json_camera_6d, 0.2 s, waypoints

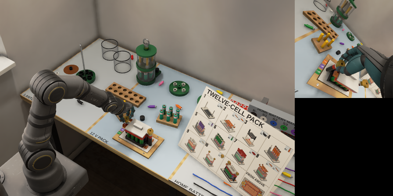R -92 89 1502, 0 72 69, 65 -53 55, 17, tips 13 23 104, 21 53 105, 5 53 104. Base. Camera 2029, 0 -72 -69
{"arm": {"position": [-0.092, 0.089, 1.502], "rotation": [-0.759, -0.452, 0.469, 0.651, -0.526, 0.547], "gripper": 0.017, "thumb": [0.013, 0.023, 0.104], "index": [0.021, 0.053, 0.105], "middle": [0.005, 0.053, 0.104]}, "base": [0.000, 0.000, 0.000]}

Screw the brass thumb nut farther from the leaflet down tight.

{"arm": {"position": [-0.093, 0.089, 1.502], "rotation": [-0.674, -0.515, 0.529, 0.739, -0.465, 0.488], "gripper": 0.002, "thumb": [0.017, 0.052, 0.092], "index": [0.017, 0.037, 0.100], "middle": [0.004, 0.041, 0.099]}, "base": [0.000, 0.000, 0.000]}
